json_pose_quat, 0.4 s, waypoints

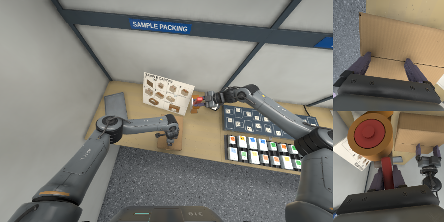R 555 -193 1113, 13 74 -66, -97 -4 -24, 26. L 359 -28 916, 0 0 -100, 99 -11 0, 94. Base. Head 0 67. Camera 218 0 1765, 39 0 -92, 0 -100 0
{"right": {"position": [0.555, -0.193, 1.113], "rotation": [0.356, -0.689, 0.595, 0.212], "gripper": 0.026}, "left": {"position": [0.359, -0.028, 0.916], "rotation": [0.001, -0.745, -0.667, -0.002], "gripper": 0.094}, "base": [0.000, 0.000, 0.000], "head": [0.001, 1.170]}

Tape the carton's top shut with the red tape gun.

{"right": {"position": [0.579, -0.122, 1.106], "rotation": [0.384, -0.618, 0.635, 0.258], "gripper": 0.000}, "left": {"position": [0.358, -0.028, 0.913], "rotation": [0.001, -0.745, -0.668, -0.001]}}
